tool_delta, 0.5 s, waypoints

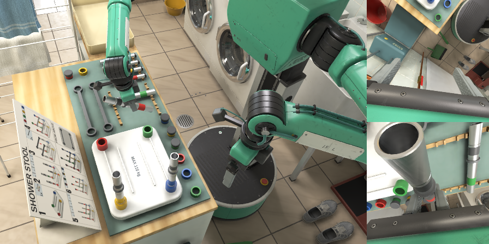R -115 939 817, 22 97 7, -31 0 95, 25. L 203 674 406, 0 100 1, 65 -1 76, 110. Base. Camera 1906, 7 78 62, 100 -8 0

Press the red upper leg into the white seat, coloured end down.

R589426425499570512475 L500500500 B500500500
